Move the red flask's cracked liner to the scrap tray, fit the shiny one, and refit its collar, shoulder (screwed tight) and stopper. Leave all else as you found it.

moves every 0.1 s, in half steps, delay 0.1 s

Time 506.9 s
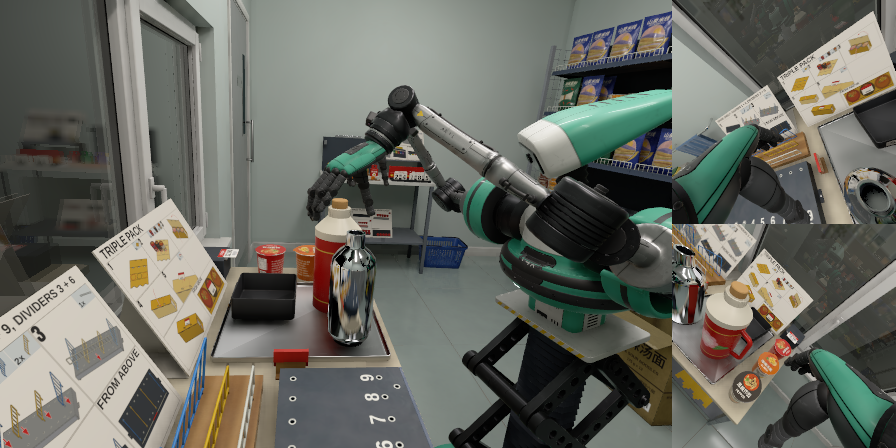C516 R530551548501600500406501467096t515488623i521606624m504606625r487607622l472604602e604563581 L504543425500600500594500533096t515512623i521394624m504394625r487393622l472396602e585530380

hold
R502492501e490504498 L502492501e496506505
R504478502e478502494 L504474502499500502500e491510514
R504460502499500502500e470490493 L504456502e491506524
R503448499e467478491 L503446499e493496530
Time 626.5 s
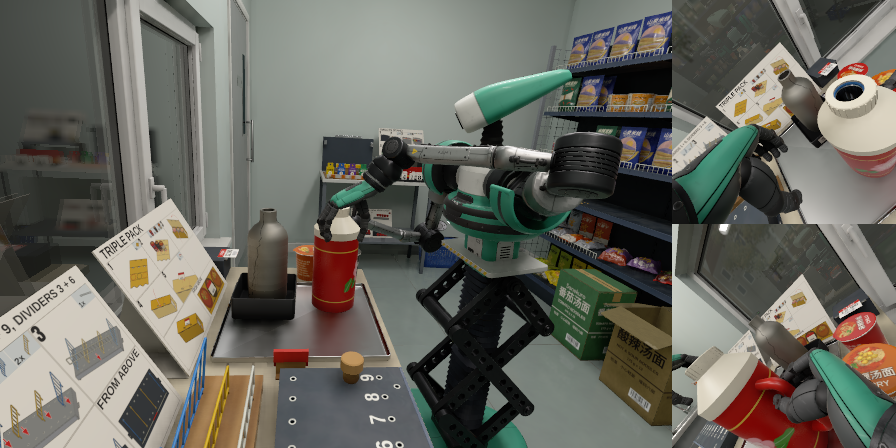C516 R504588513510512401401500490004t515538624i521557626m504556625r487557622l473557609e596609600 L508567455500600500600500493057t515489624i521417625m504417625r488416622l472415609e603516405

Rl501500500 L509548409500512500500
Rl501500500 L508548407500512500500
Rl500500499 L508548407498514499500
L508548407498514499500
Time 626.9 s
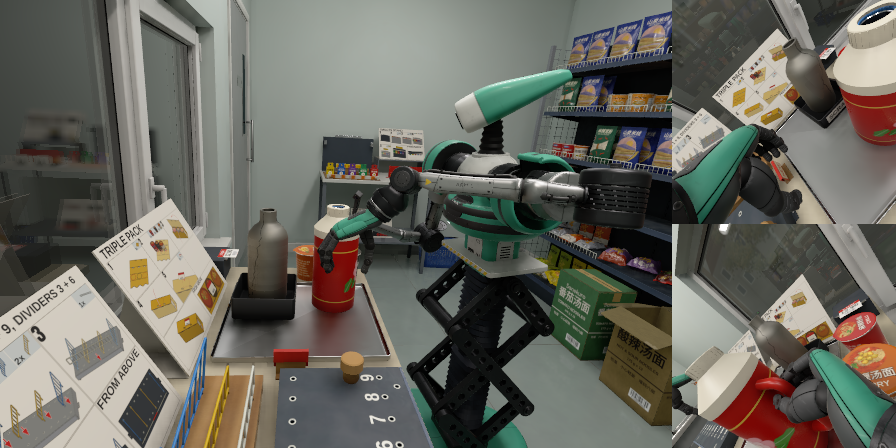C516 R504588513510512401401500490004t515538624i521557626m504556625r487557622l473558609e596609600 L510578435500600501599500483057t515489624i521417625m504417625r488416622l472415609e612527400

Rl499500500 L510548408500514500500
L509548409500514500500
Rl500501500 L507548409499514502500
L508546411499514502500
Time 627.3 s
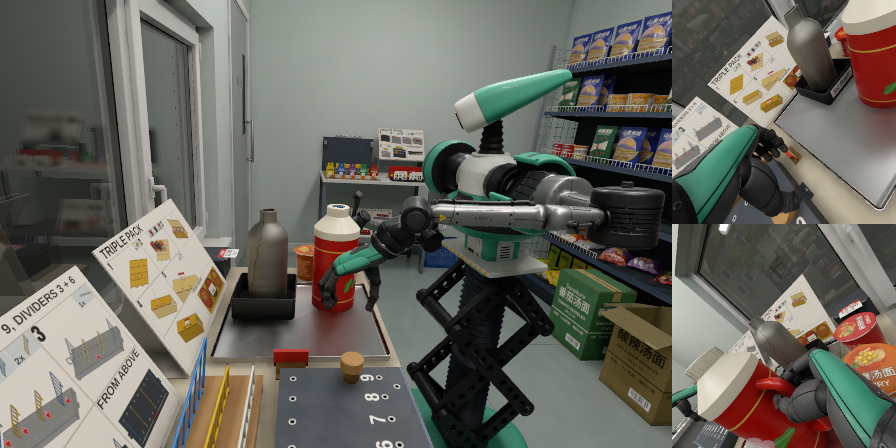C516 R504588513510512401401500490004t515538624i521557626m504556625r487557622l472558609e596609600 L512589415501600501596500473057t515489624i521417625m504417625r488416622l472415609e617533398

L508540426500512500500
L505528445498510499500
L503514470
hold
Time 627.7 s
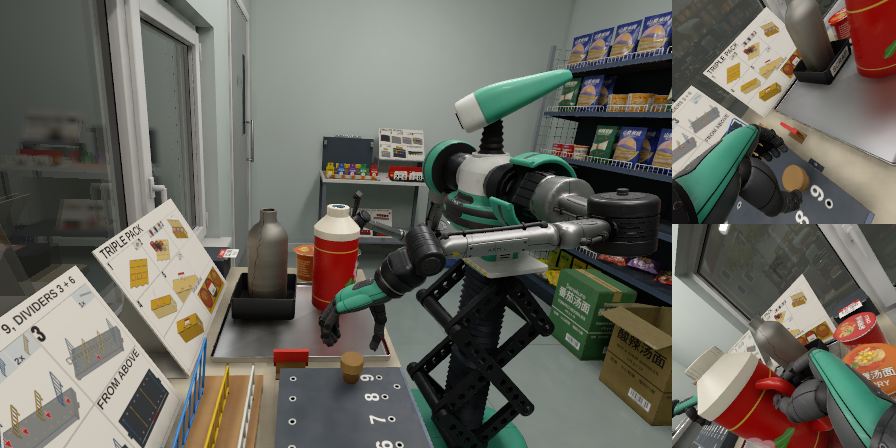C516 R504588513510512401401500490004t515538624i521557626m504556625r487557622l473559609e596609600 L513597399500600500593500464057t515489624i521417625m504417625r488416622l472415609e617535398

hold
hold
hold
L498518499
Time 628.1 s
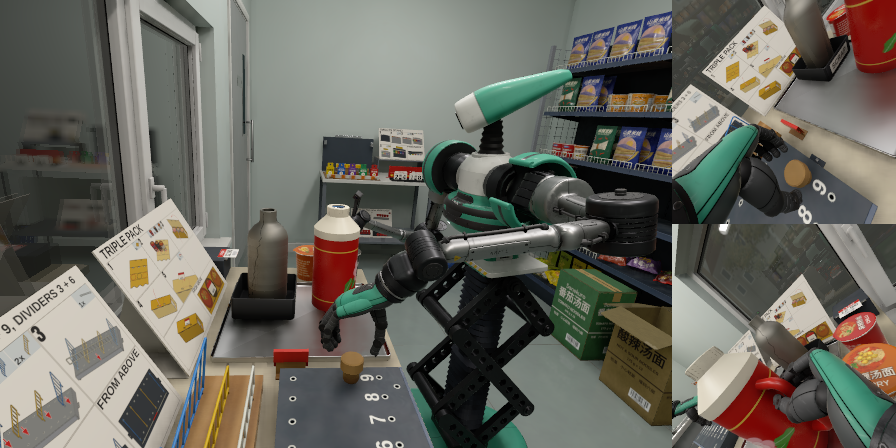C516 R504588513510512401401500490004t515538624i521557626m504556625r487557622l473559609e596609600 L514598398500600500593500464057t515489624i521417625m504417625r488416622l472415609e616535398

L497534497t500497500i500503500m500503500r500503500l500503500
L499538497t500491500i500508500m500508500r500508500l500509500
L500530500t500488500i500512500m500512500r500512500l500512500
L499518502t500497500i500502500m500501500r500506500l500504500
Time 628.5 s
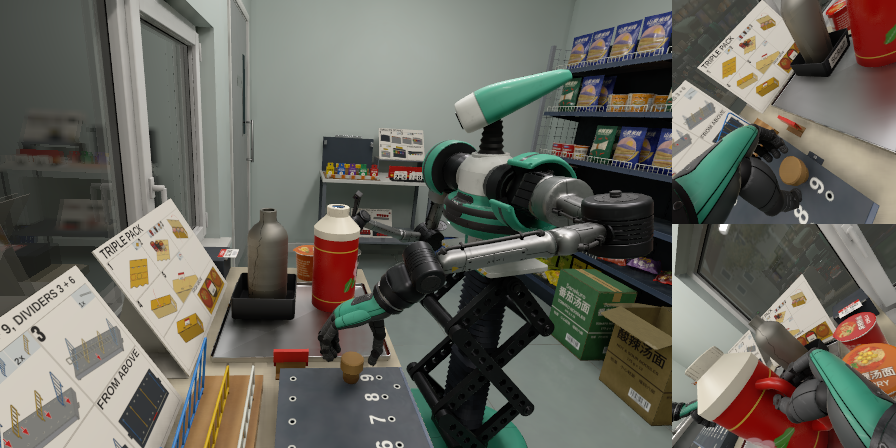C516 R504588513510512401401500490004t515538624i521557626m504556625r487557622l473559609e596609600 L513603398501600500593499464051t515486624i521420625m504420625r488420622l472419609e615536398

Lt501483497i500508498m500504499r500505499l500503500
L500500500t503468490i499516496m501507498r500503499l500502500
Lt504458483i499524493m501513496r500504500l500504500
Lt504462484i499525493r500502500
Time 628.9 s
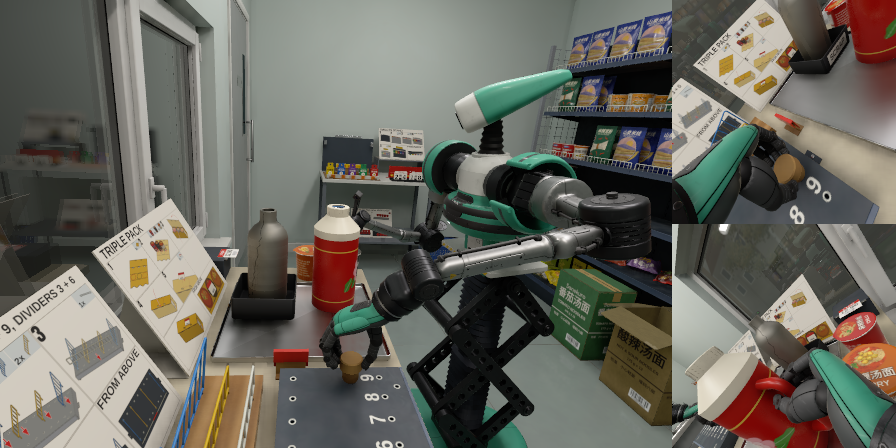C516 R504588513510512401401500490004t515538624i521557626m504556625r487557622l473559609e596609600 L513606398500600500593499464035t515475623i521426625m504426625r488428621l472426609e614537398

Li499527492m500514496r500503500l500503500
Lt504466486i499525493
Lt503473491i499521495m501511497
Lt503477493i499519496m501510498
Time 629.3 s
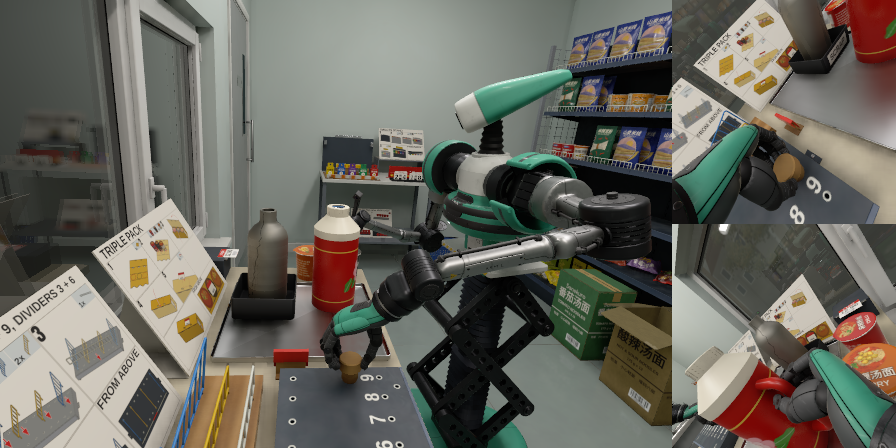C516 R504588513510512401401500490004t515538624i521557626m504556625r487557622l473559609e596609600 L513606398500600500593500464033t515474623i521426625m503426625r488432621l472430609e614537398

Lt502479494i499517496m501509498
L502496501t502482495i499515497m501508498
L500474504502496501500t502483495i499513497m501506498e505492498
L499450513500494500500t502483496e512486499
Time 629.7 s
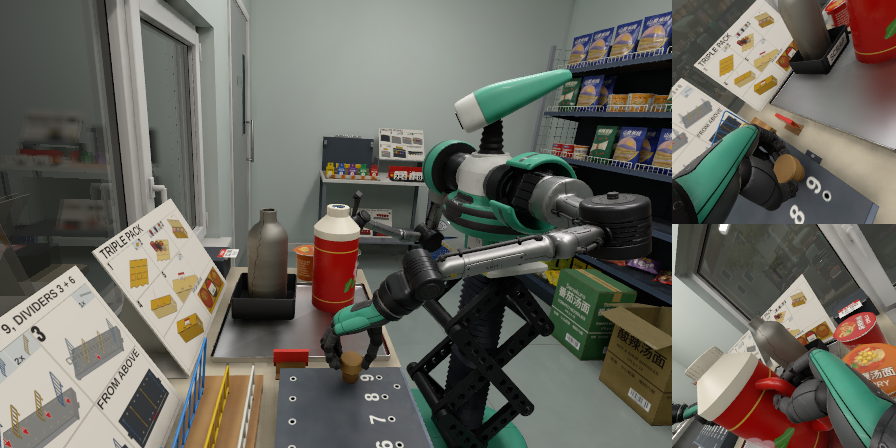C516 R504588513510512401401500490004t515538624i521557626m504556625r487557622l473559609e596609600 L513605398500600500593500464034t515476624i521426625m504427625r488432621l472430609e615537398

L497436540500492500500t501482495e516488499
L496434566500490500500t502478494i500515497m500507499e514490498
L494436581500488500500t502472491i500518496m500509498e507488503
L494438585500488500500t503467487i499521494m500510497e498482504
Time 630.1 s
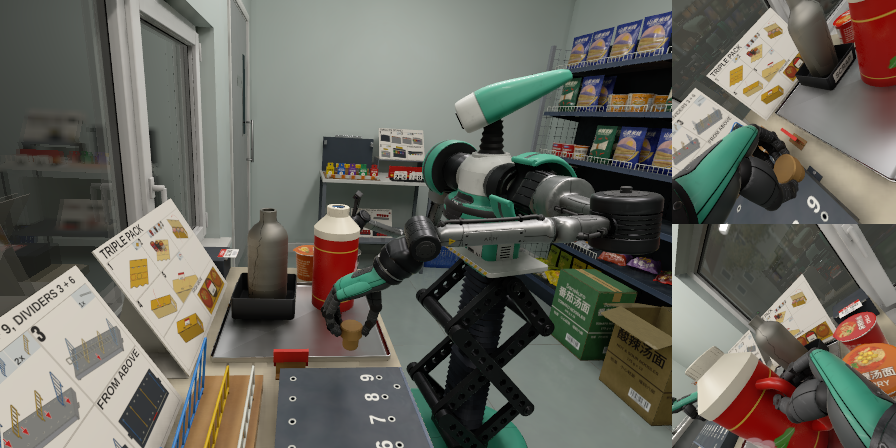C516 R504588513510512401401500490004t515538624i521557626m504556625r487557622l473559609e596609600 L512592408500600500596500471034t515476624i522427625m504427625r488432621l472430609e618534398

L493440587500490500500t504465486i498523494m501511497
L493440587500490500500m501513496r500501500l500502500
L493442587501490498500t504467488
L493440587501488498500t503471490i499521495m501512497
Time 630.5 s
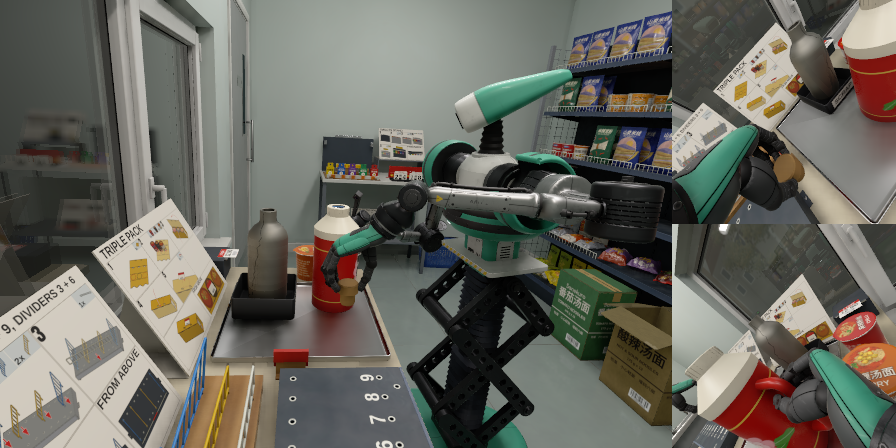C516 R504588513510512401401500490004t515538624i521557626m504556625r487557622l473559609e596609600 L511579426500600500598500478033t515475624i521426626m504427625r488433621l472431609e616530399

L493440587500488500500t502474492i500518496m501511497
L493442587500490500500t502478494i500516497m501509498e462456515
L493440587502490501500t501482495i499514497m501508498e459448521
L495440588500490500500t501484496i499512497m500507498
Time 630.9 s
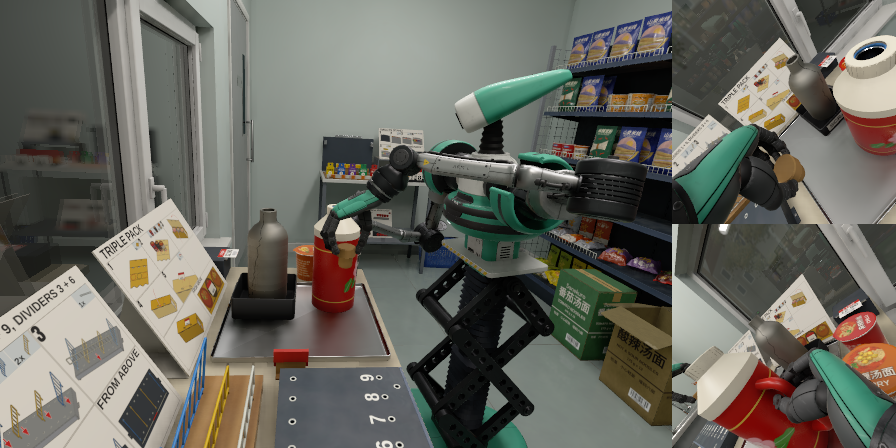C516 R504588513510512401401500490004t515538624i521557626m504556625r487557622l473559609e596609600 L509567445500600500599500487034t515476624i522427626m504427626r488433621l472432609e609523401

L493440587500490500500t501486497i499510498m500506498
L493442587501488498500i499511498
L493442587503488499500t502480495i499513497m501507498
L493440587500490500500t502477494i499514497e456442548
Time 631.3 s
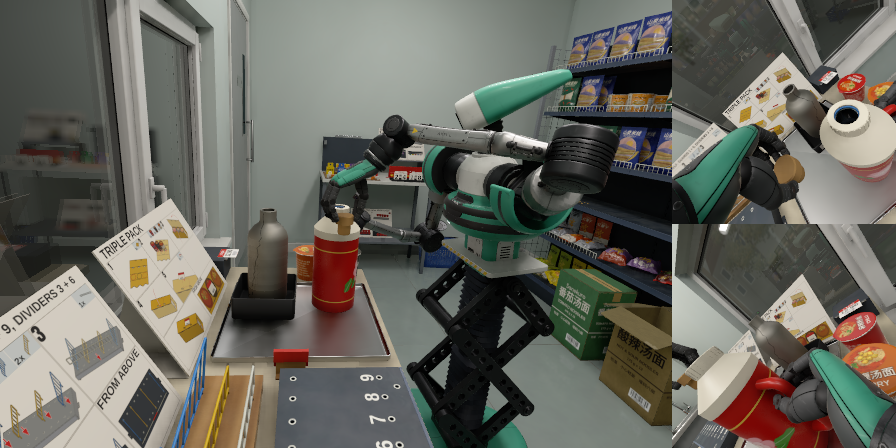C516 R504588513510512401401500490004t515538624i521557626m504556625r487557622l473559609e596609600 L507554464501600500600499495035t515477624i521427626m504427625r488433621l472432609e599512407

L493440587500490500500t502477493e457440555
L493444587500488500500t502481495i499513497e459444560
L492454589500488500500t502484496i499511498m500506499
L494472585500486500500
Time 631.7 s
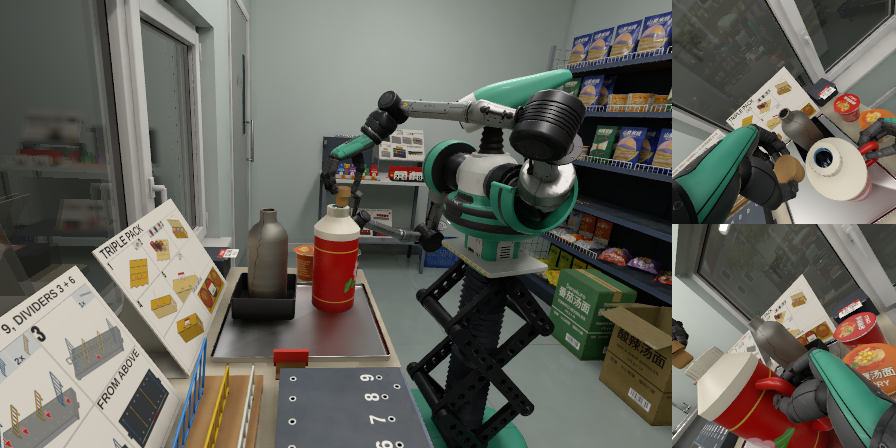C516 R504588513510512401401500490004t515538624i521557626m504556625r487557622l473559609e596609600 L506542482500600500600500504034t515476624i521427626m504427625r488433621l472432609e590500419

L495508559499488502500t501483496
L498538528501490503500t501481495i499513497m501507498
L501534507t501484496i499512497m501506498
Lt501486497i500511498
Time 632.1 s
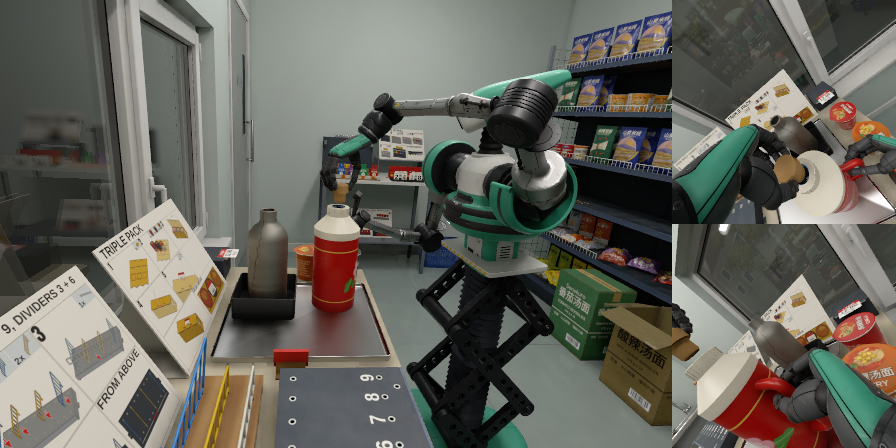C516 R504588514510512401401500490004t515538624i521557626m504556625r487557622l473559609e596609600 L505544493500600500599500512034t515476624i521427626m504427626r488433621l472432609e583495428

hold
Lt501484497
Lt501484496
Li499510498m500505499
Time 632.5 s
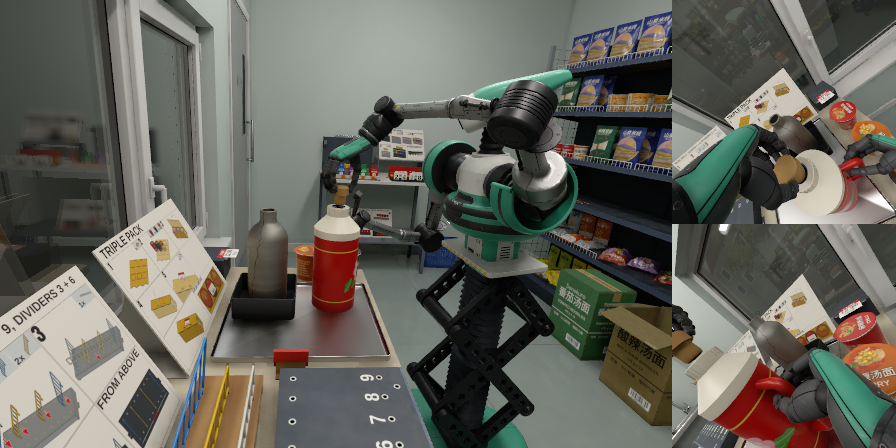C516 R504588513510512401401500490004t515538624i521557626m504556625r487557622l473559609e596609600 L505545493499600500599501512035t515477624i522428626m504428625r488433621l472432609e582495428

L498500499
L496502498
L496508498
L498514499e498498504
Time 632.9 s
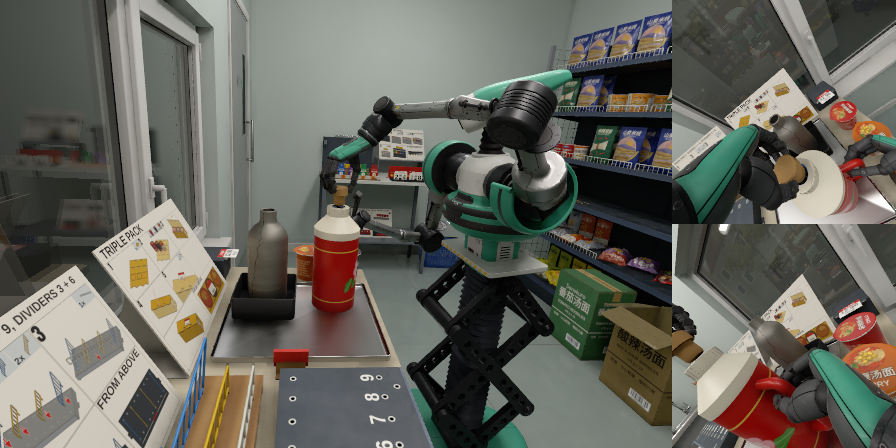C516 R504588513510512401401500490004t515538624i521557626m504556625r487557622l473559609e596609600 L504545493499600500599501512035t515477624i522427626m504427626r488433621l472432609e582495428

L500522500
L502526501
L500530500
L500532500
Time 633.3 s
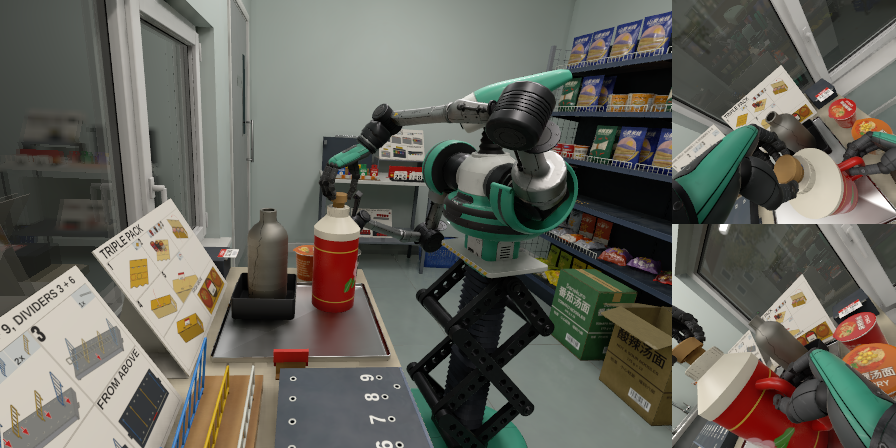C516 R504588513510512401401500490004t515538624i521557626m504556625r487557622l473559609e596609600 L504550493499600500599501512035t515477624i522427626m504427626r488433621l472432609e582496428

L500524500
L500512500
L500508500499500497500t502481495i499512497m501506498
L500508500t503477494i499514497m501508498
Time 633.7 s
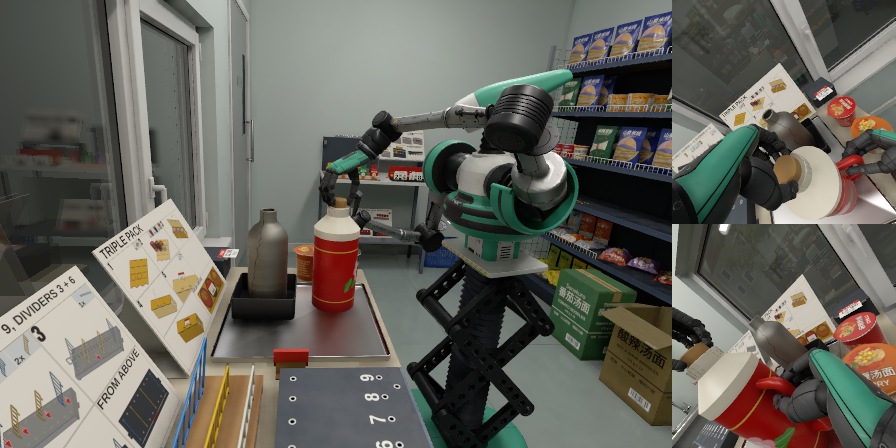C516 R504588513510512401401500490004t515538624i521557626m504556625r487557622l473559609e596609600 L504553493499600500599501512034t515477624i522427626m504427625r488433621l472432609e581497427

Lt503474492i499516496m501509497
Rt500494500i500505499m500506500r500506500l500505500 Lt501487497i499508499m500504499
Rt500488500i500511499m500512500r500509500l500509500 L500504500t500501500i500499500m500500501
Rt500484500i500516500m500515500r500513500l498515501 L500502500m500499500r500499500l500499500
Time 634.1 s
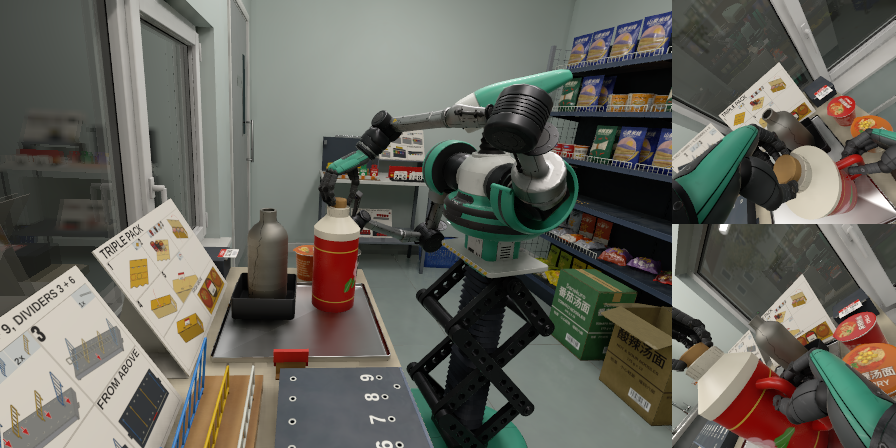C516 R504588513510512401401500490010t515535624i521559625m504559625r487560622l473562609e596609600 L504553493500600500599500512035t515477624i521427626m504427625r488433621l472432609e581497428

R499500502t500483500i500517500m500516500r500515500l499515500 L500500500t500502500i500498500m500498500r500498500l500498500
Rm500511500l500512500 L501482498t500502500i500498500m500498500r500497500l500497500
R500498504i500506500r500508500 L501456498t500502500i500497500m500497500r500496500l500496500e511484505
R499494517l501503500 L513430501t500508500i500493500m500492500r500487500l500487500
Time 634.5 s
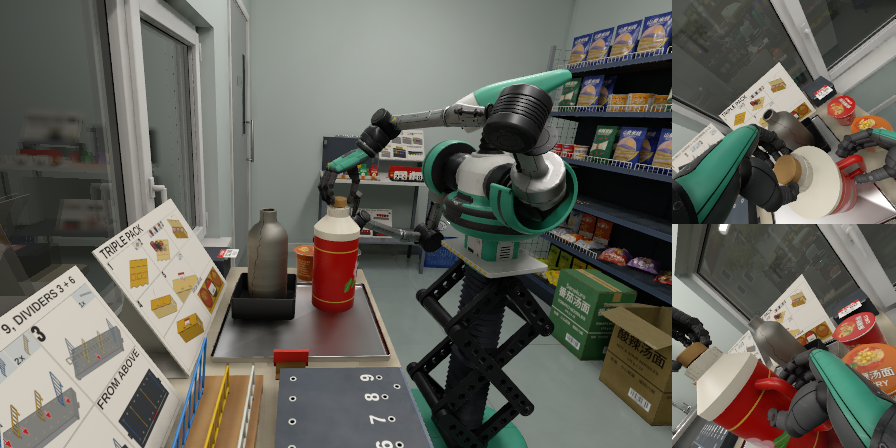C516 R504588514510512401401500490046t515517624i521577625m504577625r487576622l472579609e596609600 L504551493500600500599500512040t515480624i521425626m504425626r488431621l472430609e581497428

R497490536 L531412505t500511500i500491500m500491500r500486500l501486500
R495486557 L546418506r500488500
R493482572 L553442505i500497500l500495500
R493482572 L544468505r500498500l500497500e527486495
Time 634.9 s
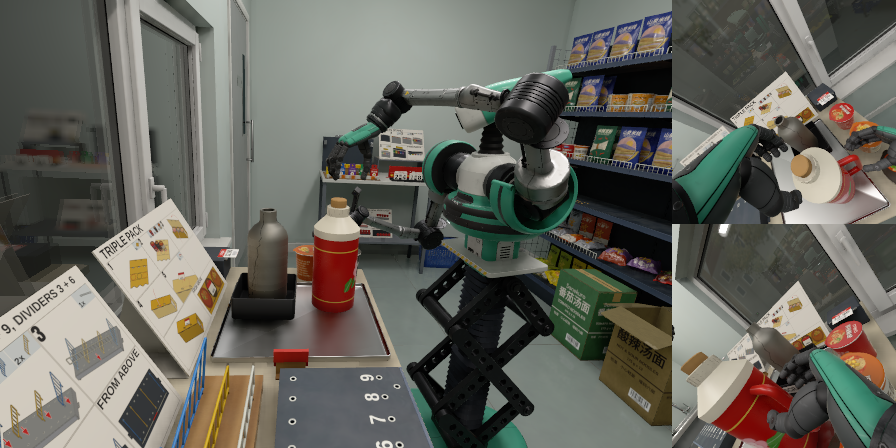C516 R503586523510512401401500490048t515515624i521578625m504578625r487579622l473581609e596608605 L511535494500600500599500512059t515490624i521416626m504416626r488416621l473415609e586492428

R493484563 L521486503
R495488544
R497494521 L498500499
hold
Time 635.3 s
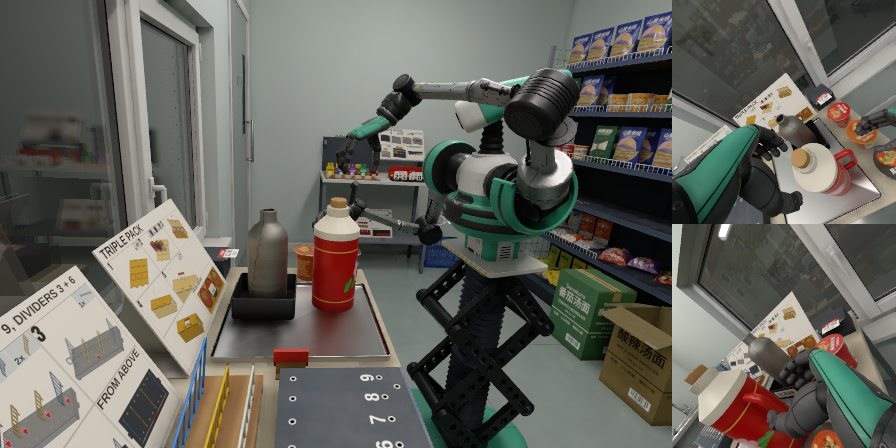C516 R502583534510512401401500490048t515515624i521579625m504578625r487579622l473581609e597605611 L515532494500600500599500512060t515491624i522416626m504416626r488415621l473413609e590491427

hold
hold
hold
hold
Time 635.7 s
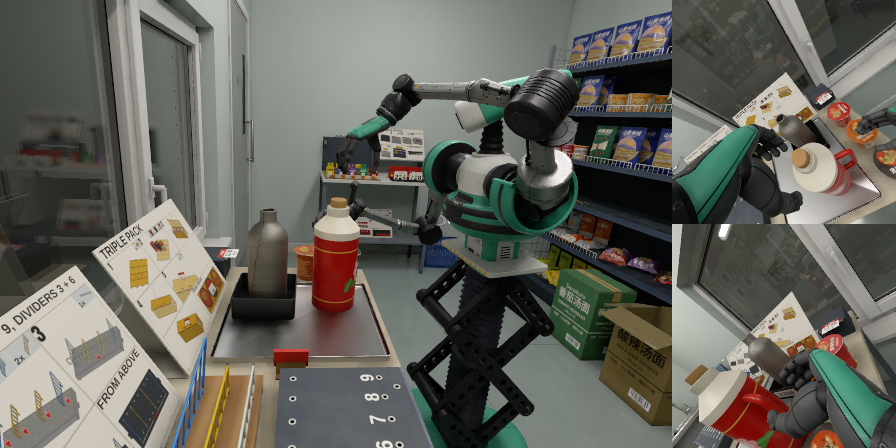C516 R502583534510512401401500490048t515515624i521579625m504578625r487579622l473581609e597605611 L515532494500600500599500512061t515491624i522416626m504416626r488415621l473413609e589491427

hold
hold
hold
hold
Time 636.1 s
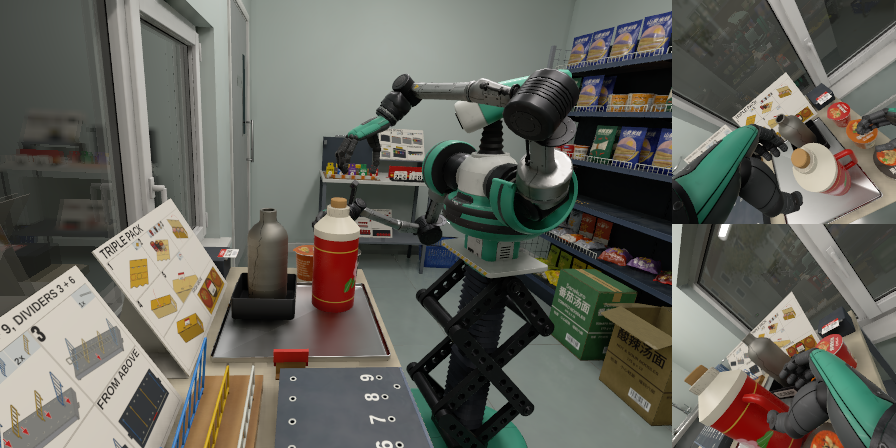C516 R502583534510512401401500490048t515515624i521579625m504578625r487579622l473581609e597605611 L515532494500600500599500512061t515491624i522416626m504416626r488415621l473413609e589491427

done
